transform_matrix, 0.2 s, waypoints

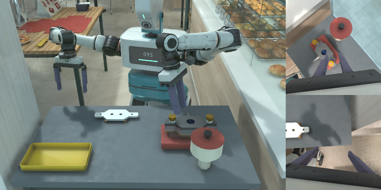R 343 -340 94, 14 1 -99, 8 -100 0, 128. L 507 235 189, 6 23 -97, 97 -26 0, 42. Base. Camera 1384 386 788, -81 -27 -52, -31 95 -3
right matrix: 0.987 0.077 0.138 0.343 0.077 -0.997 0.010 -0.340 0.138 0.001 -0.990 0.094; gripper: 0.128
left matrix: 0.248 0.966 0.065 0.507 0.938 -0.257 0.234 0.235 0.242 0.003 -0.970 0.189; gripper: 0.042
base: 0.000 0.000 0.000

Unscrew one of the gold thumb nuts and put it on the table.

left matrix: 0.178 0.984 0.024 0.491 0.979 -0.179 0.101 0.216 0.104 0.005 -0.995 0.189
